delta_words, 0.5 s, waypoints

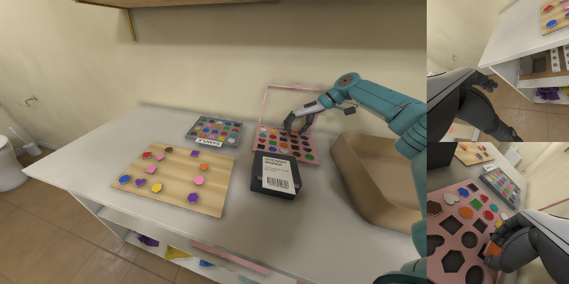R 353 342 514, -1 100 1, -94 -2 34, 26, tips 15 26 124, 23 67 125, 7 67 125. L -446 297 21, 0 100 0, 41 0 -91, 96, tips 15 12 123, 21 -106 124, 4 -106 125. Base. Head -24 38. Camera 381, 0 62 79, 100 0 0

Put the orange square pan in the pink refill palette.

R right 2 down 8 near 4 tipaway 0 close 1i500500500m500499500 L right 0 tipaway 0 B500500501 E501500
